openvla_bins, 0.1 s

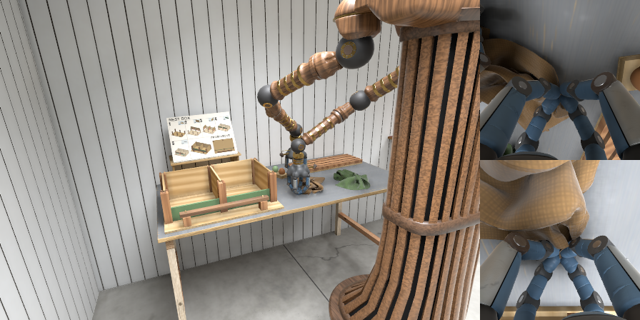R 344 190 1570, 7 95 30, -47 29 -83, 5, tips 0 -13 173, 11 1 173, 1 12 174, -11 -1 174. L 364 85 1719, 7 95 29, -94 -3 33, 7, tips 0 13 173, 9 -3 172, 0 -13 172, -11 2 172. Base. Camera 683, -7 -95 -30

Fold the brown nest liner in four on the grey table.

128 128 128 128 128 128 0 128 128 128 128 128 128 128 128 128 128 128 128 128 128 128 128 128 128 0 128 128 128 128 128 128 128 128 128 128 128 128 128 128 128
